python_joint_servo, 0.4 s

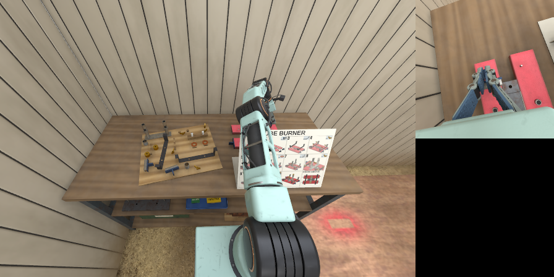R joints 1 80 -44 37 15 63 76, 704 -306 88, -1 -50 -86, -100 1 0, 5. Torso joints 444. Base. Head -2 48. Camera -1 132 728, 66 -2 -75, -3 -100 0
arm.servo_j([0.025, 1.397, -0.761, 0.638, 0.254, 1.093, 1.319])
arm.gripper.move(0.005)
torso.move(0.444)
base.move(0.000, 0.000, 0.000)
head.move(-0.033, 0.845)

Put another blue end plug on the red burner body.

arm.servo_j([0.023, 1.395, -0.761, 0.641, 0.254, 1.092, 1.319])
arm.gripper.move(0.000)
base.move(0.002, -0.048, 0.000)
